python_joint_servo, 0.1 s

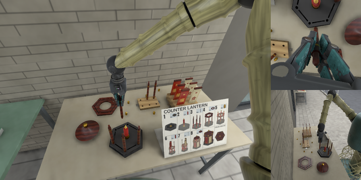R joints 133 12 47 113 -54 -51 72, 617 57 268, 0 0 -100, 1 100 0, 11. Torso joints 681. Base. Head -3 40. Camera 135 -5 759, 76 -4 -65, -5 -100 0
arm.servo_j([2.323, 0.206, 0.819, 1.968, -0.935, -0.894, 1.251])
arm.gripper.move(0.011)
torso.move(0.681)
base.move(0.000, 0.000, 0.000)
head.move(-0.053, 0.703)

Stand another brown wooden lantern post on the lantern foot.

arm.servo_j([2.314, 0.145, 0.838, 1.981, -0.936, -0.853, 1.318])
arm.gripper.move(0.000)
